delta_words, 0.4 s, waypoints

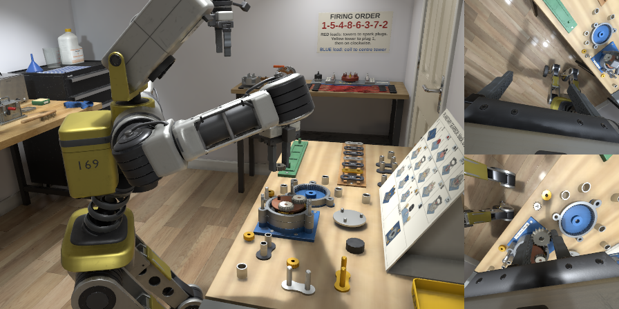R 117 415 1033, -1 100 0, 79 1 62, 38. L -33 137 1342, 0 100 0, 24 0 -97, 110. Base. Camera 1366, -1 35 94, 100 3 0

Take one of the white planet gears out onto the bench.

R right 11 down 33 away 112 ccw 6 close 6 L right 0 B500500500
